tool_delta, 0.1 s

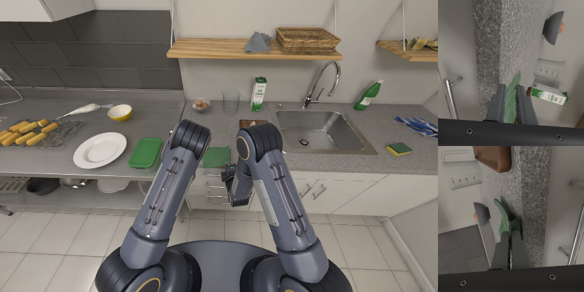R 40 672 479, -17 31 94, -2 95 -32, 3. L -133 668 479, 25 34 91, 1 -94 35, 14. Base. Head 3 48. Camera 695, 0 74 67, 100 0 0

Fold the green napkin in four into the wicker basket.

R500503499500500500498 L506517500515501497511 B500500500
